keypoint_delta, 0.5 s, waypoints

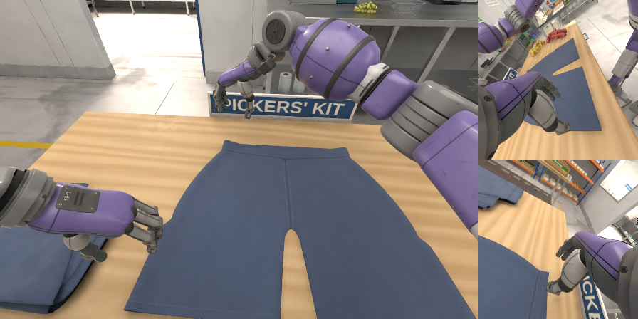R -13 327 508, 0 100 0, -90 0 44, 61, tips 15 9 124, 21 85 126, 4 85 125, -12 85 122. L -176 347 149, 0 100 0, -97 0 -24, 60, tips 15 -10 125, 21 -84 126, 4 -85 125, -12 -85 122. Base. Head -19 45. Camera 1290, 0 71 71, 100 0 0

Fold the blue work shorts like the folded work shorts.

R486646514510500513490500488t500500500i500500500m500500500r500500500 L496626480494500521508500479t500500500i500500500m500500500r500500500
